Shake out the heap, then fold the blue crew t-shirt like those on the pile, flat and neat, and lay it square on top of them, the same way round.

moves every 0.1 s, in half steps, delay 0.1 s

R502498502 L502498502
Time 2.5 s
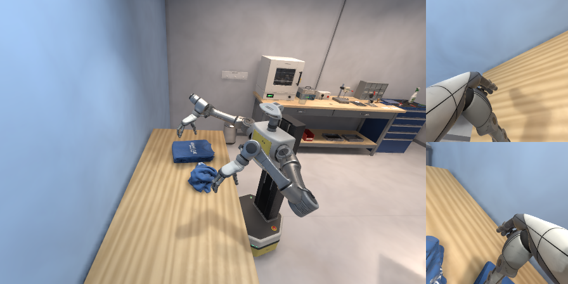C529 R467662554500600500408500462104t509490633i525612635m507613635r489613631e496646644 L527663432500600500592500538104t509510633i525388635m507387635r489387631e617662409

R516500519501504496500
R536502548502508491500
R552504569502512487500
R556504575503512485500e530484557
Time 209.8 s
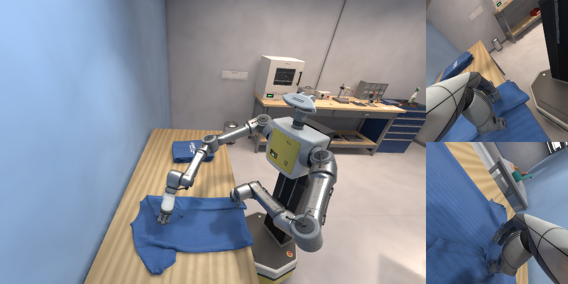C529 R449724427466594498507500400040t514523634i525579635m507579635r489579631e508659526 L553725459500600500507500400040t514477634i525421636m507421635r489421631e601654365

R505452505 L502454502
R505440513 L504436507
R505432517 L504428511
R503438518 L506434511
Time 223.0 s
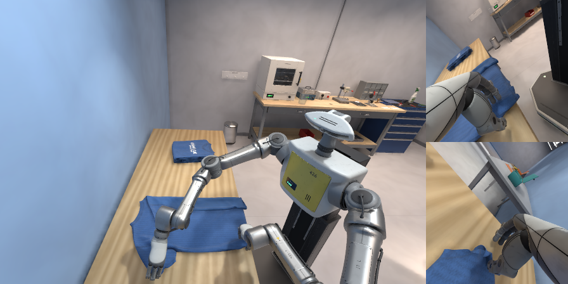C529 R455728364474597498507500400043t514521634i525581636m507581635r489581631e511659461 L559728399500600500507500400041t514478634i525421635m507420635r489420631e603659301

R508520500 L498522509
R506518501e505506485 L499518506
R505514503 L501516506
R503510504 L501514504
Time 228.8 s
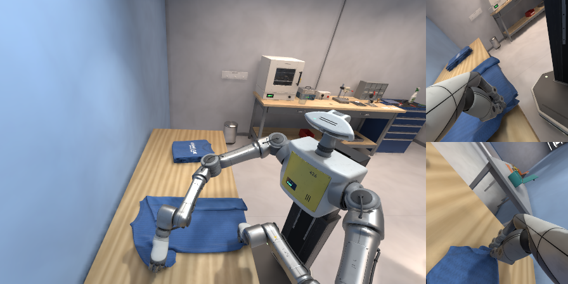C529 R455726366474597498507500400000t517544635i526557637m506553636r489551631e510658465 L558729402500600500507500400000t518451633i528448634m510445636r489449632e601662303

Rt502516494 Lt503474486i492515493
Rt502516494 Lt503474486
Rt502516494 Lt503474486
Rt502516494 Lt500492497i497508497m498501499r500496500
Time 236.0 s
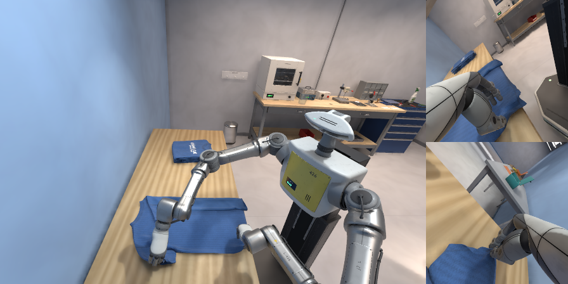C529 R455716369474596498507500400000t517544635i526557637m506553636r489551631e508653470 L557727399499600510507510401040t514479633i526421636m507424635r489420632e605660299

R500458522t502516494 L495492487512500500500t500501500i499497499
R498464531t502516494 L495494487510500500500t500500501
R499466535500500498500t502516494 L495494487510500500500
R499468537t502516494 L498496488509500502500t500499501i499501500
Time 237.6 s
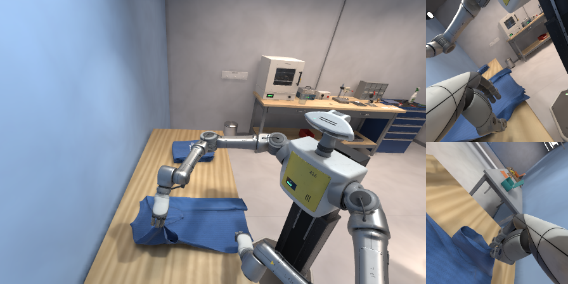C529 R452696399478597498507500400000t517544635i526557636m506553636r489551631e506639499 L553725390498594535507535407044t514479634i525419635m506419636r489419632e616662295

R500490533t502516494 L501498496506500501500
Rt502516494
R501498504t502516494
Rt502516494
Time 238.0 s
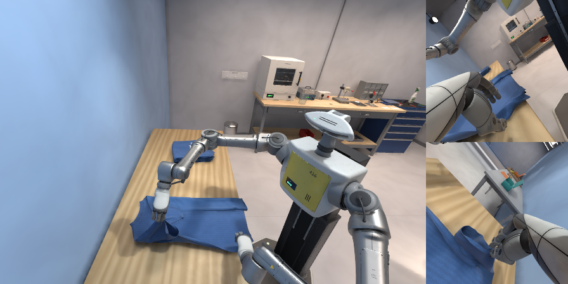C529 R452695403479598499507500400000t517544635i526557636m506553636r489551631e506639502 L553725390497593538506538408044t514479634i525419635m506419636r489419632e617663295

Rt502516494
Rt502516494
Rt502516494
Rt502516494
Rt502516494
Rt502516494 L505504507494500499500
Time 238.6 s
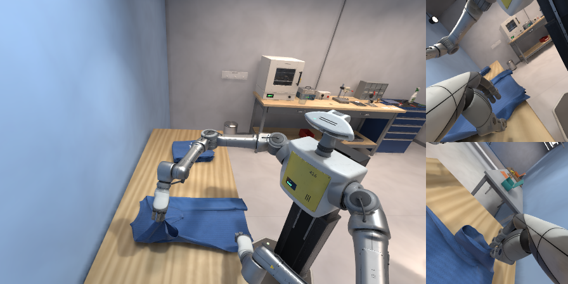C529 R452695403479598499507500400000t517544635i526557636m506553636r489551631e506639502 L553725390497593538506538408044t514479634i525419635m506419636r489419632e617663295

Rt502516494 L509510516490500500500
Rt502516494 L515512524488500500500
Rt502516494 L515510524488500500500e473486507
Rt502516494 L515510524487500498500
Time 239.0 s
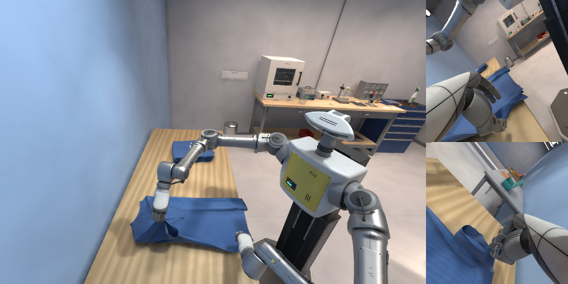C529 R452695403479598499507500400000t517544635i526557636m506553636r489551631e506639502 L555727394498595530506530405044t514479634i525419635m506419636r489419632e614661295

Rt502516494 L512510522487500498500
Rt502516494 L511512516492500500500
Rt502516494 L508512509
Rt502516494 L505514505
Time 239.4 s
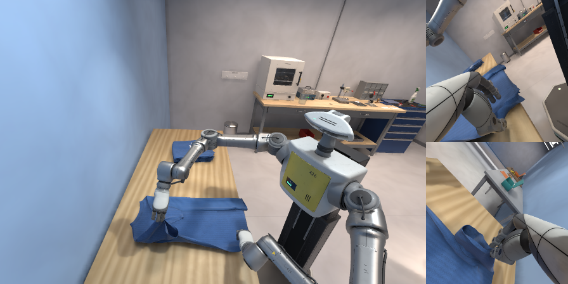C529 R452695403479598499507500400000t517544635i526557636m506553636r489551631e506639502 L556730396499597524507524403044t514479634i525419635m506419636r489419632e610660297

Rt502516494 L503514504
Rt502516494 L503514504
Rt502516494 L504514501
Rt502516494 L504508501
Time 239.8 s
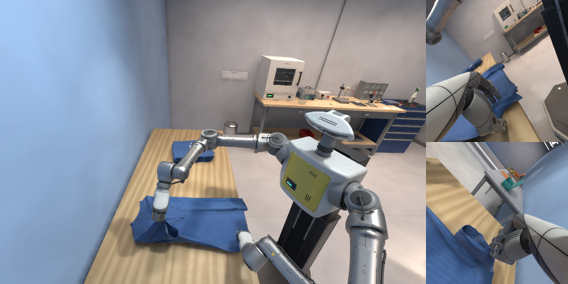C529 R452695403479598499507500400000t517544635i526557636m506553636r489551631e506639502 L557733397499597524507524403043t514479634i525419635m506419636r489419632e610663298

Rt502516494
Rt502516494
Rt502516494
Rt502516494 Lt500500501i500502500m500502500r500502500
Rt502516494 Lt501496500i500505500m500505500r500506500
Rt502516494 L502504502i500505500m500505500
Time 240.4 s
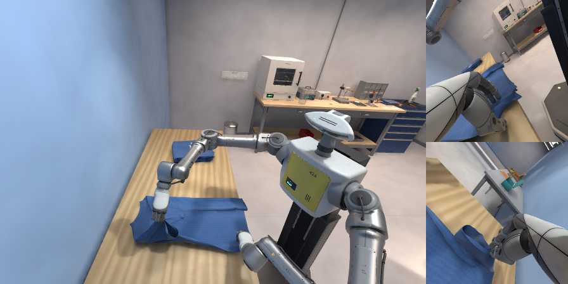C529 R452695403479598499507500400000t517544635i526557636m506553636r489551631e506639502 L557733397498597524507524403043t514479634i525420635m506420635r489419632e610663298

Rt502516494 L503504504t501495500i500505500m500505500r500506500
Rt502516494 Li500505500m500505500r500506500
Rt502516494 Lt500497500i500505500m500505500r500506500
Rt502516494 Lt501496500i500505500m500505500r500506500
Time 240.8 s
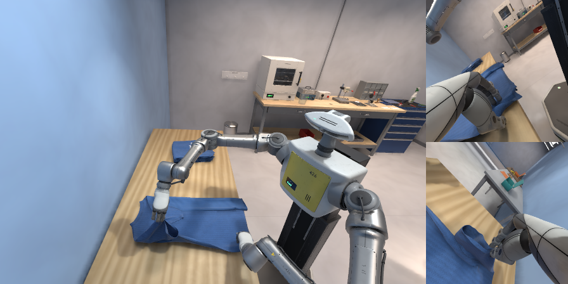C529 R452695403479598499507500400000t517544635i526557636m506553636r489551631e506639502 L557734397499597524507524403030t515474634i525428636m506428636r489429632e610663298

Rt502516494 Lt501496500i500505500m500505500r500506500
Rt502516494 Lt501496500i500505500m500505500r500506500
Rt502516494 Lt501496500i500506500m500506500r500506500
Rt502516494 Lt501496500i500506500m500506500r500506500
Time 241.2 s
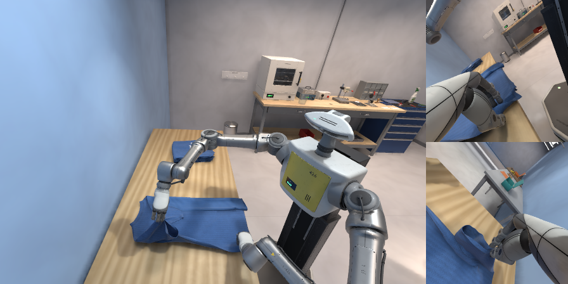C529 R452695403479598499507500400000t517544635i526557636m506553636r489551631e506639502 L557734397499597524507524403019t515470634i525434636m506434636r489436632e610663298

Rt502516494 Lt501496501i500506500m500506500r500506500
Rt502516494 Lt501496500i500506499m500506499r500506499
Rt502516494 Lt501495500i500506499m500506499r500506499
Rt502516494 Lt501494500i500506500m500505500r500506500
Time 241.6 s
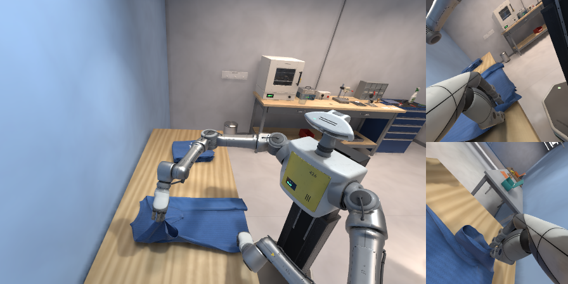C529 R452695403479598499507500400000t517544635i526557636m506553636r489551631e506639502 L557734397499597524507524403007t516465634i525442635m506442635r489444631e610663298

Rt502516494 Lt501495500m500505500
Rt502516494 Lt501494500i500506499m500505500
Rt502516494 Lt501493500
Rt502516494 Lt501495499i499502499m500502499
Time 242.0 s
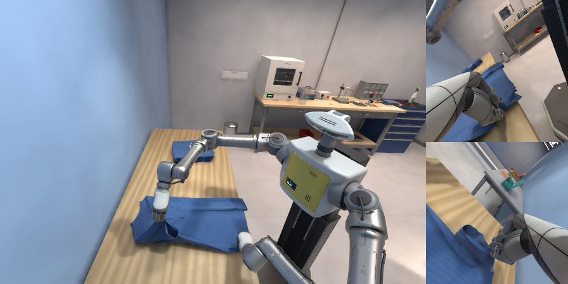C529 R452695403479598499507500400000t517544635i526557636m506553636r489551631e506639502 L557734397499597524507524403000t516462635i526446636m506445637r489449632e610663298

Rt502516494 Lt502484495i497508497m500506497
Rt502516494 Lt503472489i495515494m499511495
Rt502516494 Lt505463483i494521490m499513493
Rt502516494 Lt505464483
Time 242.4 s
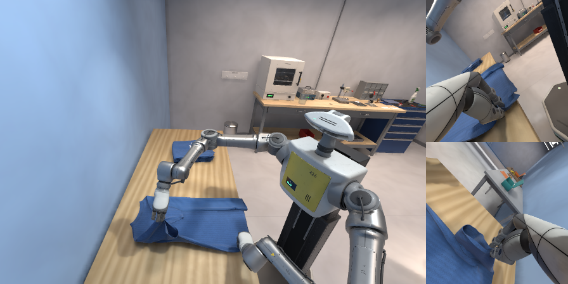C529 R452695403479598499507500400000t517544635i526557636m506553636r489551631e506639502 L557734397499597524507524403000t517460635i521446636m506447637r489449632e610663298

Rt502516494 Lt505464483m498512493
Rt502516494 Lt505464483
Rt502516494 L502502502t505464483
Rt502516494 Lt504465483
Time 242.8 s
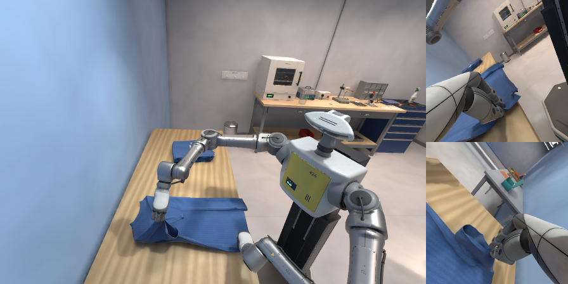C529 R452695403479598499507500400000t517544635i526557636m506553636r489551631e506639502 L557734397499597524507524403000t517459635i526447635m504448635r489449632e610663298

Rt502516494 Lt504465483i493519491
Rt502516494 L502500502t504465483
Rt502516494 L502502502t504465483
Rt502516494 Lt504465483
Rt502516494 Lt504465483
Rt502516494 L502502502t504465483
Rt502516494 Lt504465483
Rt502516494 L502504502t504465483
Rt502516494 L503504504t504465483
Rt502516494 Lt504465483
Rt502516494 Lt504465483
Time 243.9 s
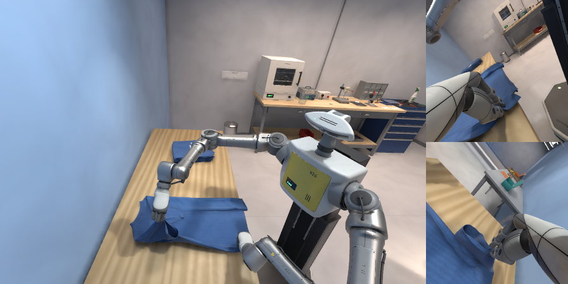C529 R452695403479598499507500400000t517544635i526557636m506553636r489551631e506639502 L557734398499597524507524403000t517458635i526448635m504449635r489450631e610664298

Rt502516494 Lt504465483
Rt502516494 Lt504465483
Rt502516494 Lt504465483
Rt502516494 Lt504465483
Rt502516494 Lt504465483
Rt502516494 Lt504465483
Rt502516494 Lt504465483
Rt502516494 Lt504465483
Rt502516494 Lt504465483
Rt502516494 Lt504465483
Rt502516494 L503498504t504465483
Rt502516494 L503490505t504465483
Rt502516494 L501482506t504465483
Rt502516494 L501476506t504465483e491484498
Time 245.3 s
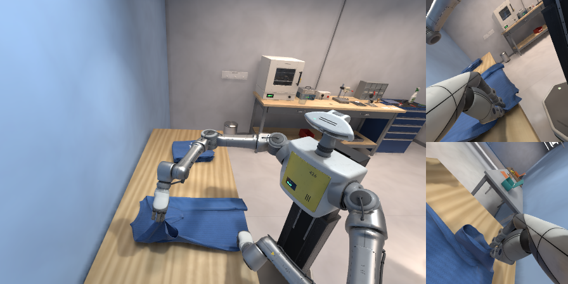C529 R451695403479598499507500400000t517544635i526557636m506553636r489551631e506639502 L557733399499597524507524403000t517458635i526448635m504449635r489450631e610663298

Rt502516494 L503474505t504465483
Rt502516494 L503476505t504465483
Rt502516494 L503482504t504465483
Rt502516494 Lt504465483
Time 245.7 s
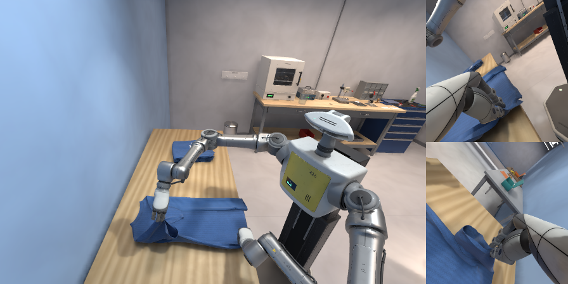C529 R452695403479598499507500400000t517544635i526557636m506553636r489551631e506639502 L557728400499597524507524403000t517458635i526448635m504449635r489450631e609660297

Rt502516494 Lt504465483
Rt502516494 Lt504465483
Rt502516494 Lt504465483
Rt502516494 Lt504465483
Rt502516494 Lt504465483
Rt502516494 Lt504465483
Rt502516494 Lt504465483
Rt502516494 Lt504465483
Rt502516494 Lt504465483
Rt502516494 Lt504465483
Rt502516494 Lt504465483
Rt502516494 Lt504465483
Rt502516494 Lt504465483
Rt502516494 Lt504465483
Rt502516494 Lt504465483
Rt502516494 Lt504465483
Rt502516494 Lt504465483
Rt502516494 Lt504465483
Rt502516494 Lt504465483
Rt502516494 Lt504465483
Rt502516494 Lt504465483
Rt502516494 Lt504465483
Rt502516494 Lt504465483
Rt502516494 Lt504465483
Rt502516494 Lt504465483
Rt502516494 Lt504465483
Rt502516494 Lt504465483
Rt502516494 Lt504465483
Rt502516494 Lt504465483
Rt502516494 Lt504465483
Rt502516494 Lt504465483
Rt502516494 Lt504465483
R502496502t502516494 L501494504498500500500t504465483
R502486508500500498500t502516494 L501484516496500501500t504465483
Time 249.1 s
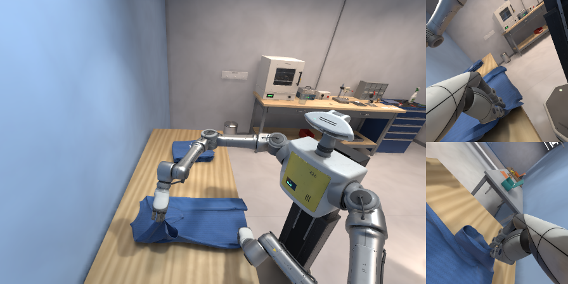C529 R452695403479598499507500400000t517544635i526557636m506553636r489551631e506639502 L557728399499597524507524403000t517458635i526448635m504449635r489450631e609660297

R501478514t502516494 L501474528492500500500t504465483
R501472516t502516494 L501468535490500500500t504465483
R502476518500500498500t502516494 L501468535490500500500t504465483
R501486524t502516494 L501476528t504465483
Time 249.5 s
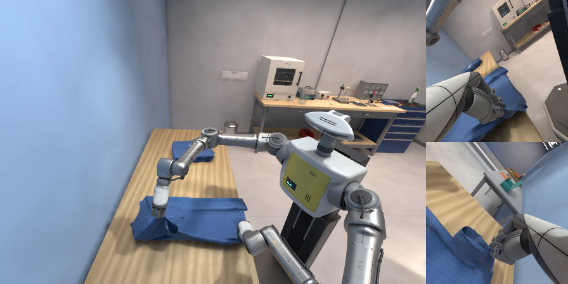C529 R451690406480598498507500400000t517544635i526557636m506553636r489551631e506636504 L556722405499598517507518402000t517458635i526448635m504449635r489450631e603658300

R498498533501502496500t502516494 L501486524496500501500t504465483
R499502537t502516494 L500490520494500501500t504465483
R499502537500500498500t502516494 L500492522494500499500t504465483
R499502537500500498500t502516494 L502492522494500499500t504465483
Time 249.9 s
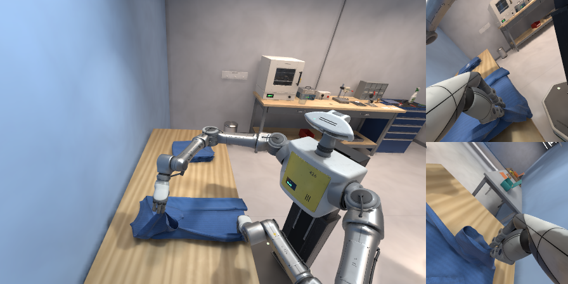C529 R451690414482598499507500400000t517544635i526557636m506553636r489551631e508636510 L556720410499599514507514401000t517458635i526448635m504449635r489450631e598658303

R499504537t502516494 L502492522494500499500t504465483
R499504537502500498500t502516494 L502490520494500501500t504465483
R499504537501500496500t502516494 L502492520494500501500t504465483
R499506535t502516494e505496513 L502496522494500501500t504465483
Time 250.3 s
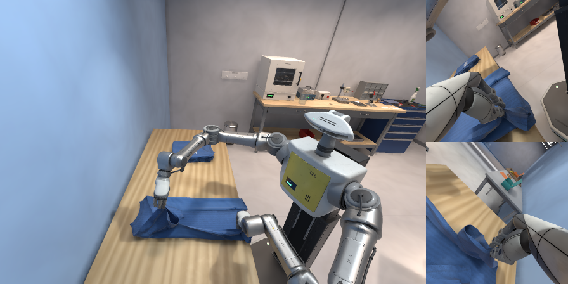C529 R450692421484599499507500400000t517544635i526557636m506553636r489551631e509636514 L556719414499600509507509401000t517458635i526447635m504449635r489450631e594658307

R499514535t502516494 L500500520494500499500t504465483
R501516535500500498500t502516494 L500502520494500499500t504465483
R501518535t502516494 L502504520t504465483
R499516535502500498500t502516494 L502504520494500501500t504465483
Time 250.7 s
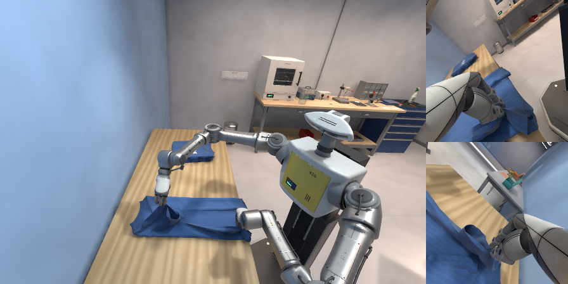C529 R449695429486599499507500400000t517544635i526557636m506553636r489551631e511637519 L555719419500600505507505400000t517458635i526447635m504449635r489450631e589660311

R499516535502500498500t502516494 L502504520494500501500t504465483
R501516535502500498500t502516494 L502504520494500501500t504465483
R500514531500500498500t502516494 L502504518496500499500t504465483
R502508518500500498500t502516494 Lt504465483
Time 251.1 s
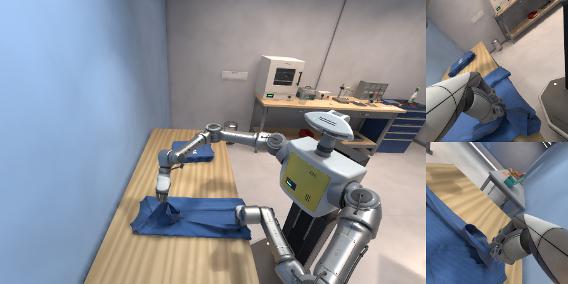C529 R449699436487599499507500400000t517544635i526557636m506553636r489551631e513638522 L555720423500600501507501400000t517458635i526447635m504449635r489450631e585661316

Rt502516494 L502498502498500500500t504465483
R504496499t502516494 Lt504465483
Rt502516494 L504498499t504465483
Rt502516494 Lt504466483
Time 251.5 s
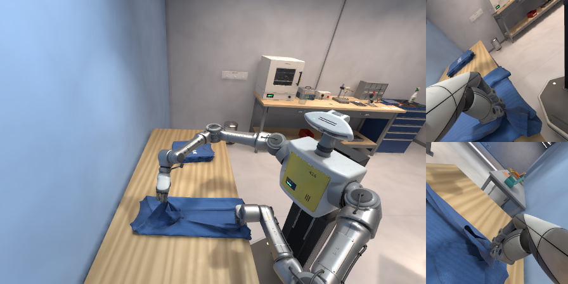C529 R449700437488599499507500400000t517544635i526557636m506553636r489551631e513638523 L555720423500600500507500400000t517458635i526447635m504449635r489450631e585661316

Rt502516494 Lt504466483
Rt502516494 Lt504466484
Rt502516494 Lt504466484
Rt502516494 Lt504466484
Rt502516494 Lt504466484
R502498500t502516494 Lt504466484
R501506506t502516494 L503500505t504466484
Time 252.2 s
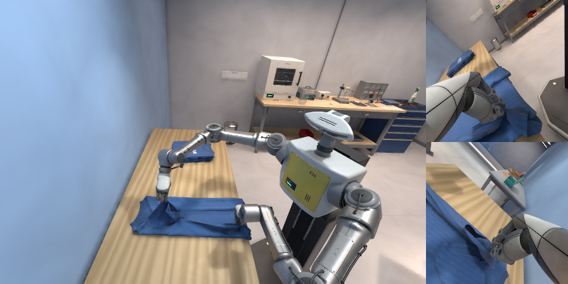C529 R449700437488599499507500400000t517544635i526557636m506553636r489551631e513638523 L555720423500600500507500400000t517458635i526447635m504449635r489450631e585661316

R501516516t502516494 L502502512498500500500t504466484
R500522522t502516494 L501506516t504466484
R501524524t502516494 L502506518496500501500t504466484
R501524524500500498500t502516494 L501506516t504466484
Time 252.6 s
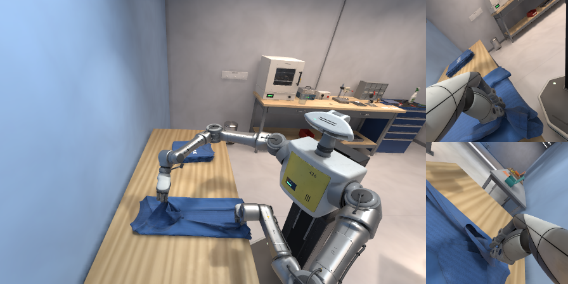C529 R448703440488599499507500400000t517544635i526557636m506553636r489551631e513640524 L555721425500600499507499400000t517458635i526447635m504449635r489450631e583662318

R500524522t502516494 L503504516498500500500t504466484
R500526522t502516494 L503504516498500500500t504466484
R500524522502500500500t502516494 L503506518496500501500t504466484
R501522524t502516494 L502506518t504466484
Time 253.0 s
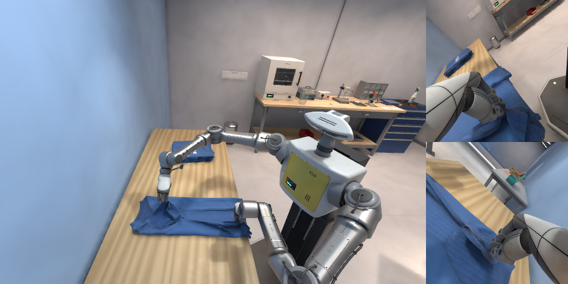C529 R447709445489599499507500400000t517544635i526557636m506553636r489551631e515643526 L555723429500600497507497400000t517458635i526447635m504449635r489450631e580664323

R500524522t502516494 L501506516498500500500t504466484
R500526520500500500500t502516494 L503508514498500500500t504466484
R501530516t502516494e496512491 L502510512498500500500t504466484
R501532516500500498500t502516494 L502512510498500500500t504466484
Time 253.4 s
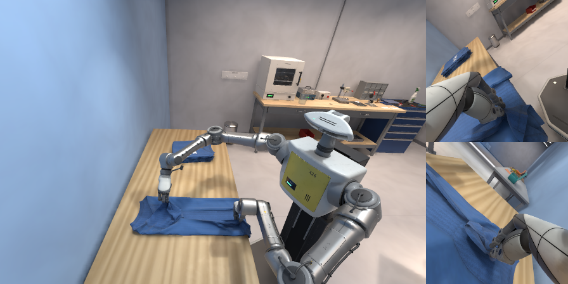C529 R447715450489599499507500400000t517544635i526557636m506553636r489551631e516645527 L555725432500600495507495400000t517458635i526447635m504449635r489450631e579665326

R501532516t502516494 L502514510498500500500t504466484
R501534516t502516494 L504516509498500500500t504466484
R499534516502500500500t502516494 L504514511498500500500t504466484
R501532516t502516494 L504514511498500500500t504466484
